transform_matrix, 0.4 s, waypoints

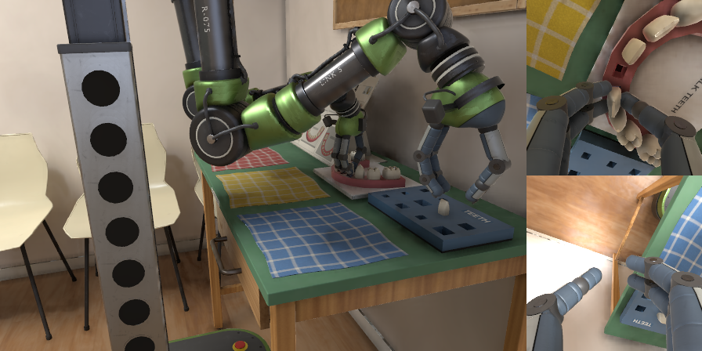R 348 -475 952, 0 0 -100, -43 90 0, 27, tips 0 -22 145, 12 21 146, -12 22 146. L 444 7 839, 0 0 -100, 93 38 0, 7, tips 0 13 144, 12 -11 146, -12 -11 146. Base. Camera -52 -913 1147, 26 92 -30, 96 -28 -4
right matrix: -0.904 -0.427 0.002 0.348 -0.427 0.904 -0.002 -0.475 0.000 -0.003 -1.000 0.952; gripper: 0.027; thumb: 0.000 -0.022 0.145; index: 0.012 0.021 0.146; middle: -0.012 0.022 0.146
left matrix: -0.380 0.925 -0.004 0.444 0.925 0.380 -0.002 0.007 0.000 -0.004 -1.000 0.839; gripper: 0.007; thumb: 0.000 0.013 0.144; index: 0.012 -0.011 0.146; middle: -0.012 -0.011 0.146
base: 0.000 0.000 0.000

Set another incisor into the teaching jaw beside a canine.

right matrix: -0.904 -0.427 0.001 0.348 -0.427 0.904 -0.002 -0.475 0.000 -0.003 -1.000 0.953; gripper: 0.026
left matrix: -0.380 0.925 -0.004 0.445 0.925 0.380 -0.002 0.008 0.000 -0.004 -1.000 0.833; gripper: 0.000; thumb: 0.000 0.003 0.140; index: 0.012 -0.001 0.141; middle: -0.012 -0.003 0.143
